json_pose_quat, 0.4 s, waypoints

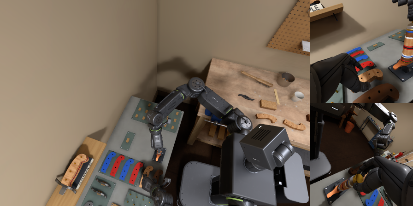R 460 -38 184, -2 -3 -100, -36 93 -2, 24, tips 13 19 105, 20 56 106, 5 56 105, -8 33 56, -18 33 50. L 475 123 83, 0 -40 -92, -99 12 -5, 24, tips 13 -14 104, 13 -64 106, 6 -36 62, -8 -34 55, -18 -33 50. Base. Camera 409 237 1122, 14 -50 -86, -97 -25 -1
{"right": {"position": [0.460, -0.038, 0.184], "rotation": [0.012, 0.183, -0.983, 0.012], "gripper": 0.024, "thumb": [0.013, 0.019, 0.105], "index": [0.020, 0.056, 0.106], "middle": [0.005, 0.056, 0.105], "ring": [-0.008, 0.033, 0.056], "little": [-0.018, 0.033, 0.050]}, "left": {"position": [0.475, 0.123, 0.083], "rotation": [0.135, 0.644, -0.737, 0.153], "gripper": 0.024, "thumb": [0.013, -0.014, 0.104], "index": [0.013, -0.064, 0.106], "middle": [0.006, -0.036, 0.062], "ring": [-0.008, -0.034, 0.055], "little": [-0.018, -0.033, 0.050]}, "base": [0.000, 0.000, 0.000]}

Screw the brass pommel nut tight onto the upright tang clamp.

{"right": {"position": [0.458, -0.038, 0.185], "rotation": [0.014, 0.262, -0.965, 0.002], "gripper": 0.005, "thumb": [0.015, 0.044, 0.098], "index": [0.019, 0.045, 0.103], "middle": [0.005, 0.048, 0.102], "ring": [-0.008, 0.033, 0.053], "little": [-0.017, 0.033, 0.048]}, "left": {"position": [0.474, 0.123, 0.083], "rotation": [0.136, 0.644, -0.737, 0.154], "index": [0.013, -0.065, 0.106]}, "base": [0.000, 0.000, -0.001]}
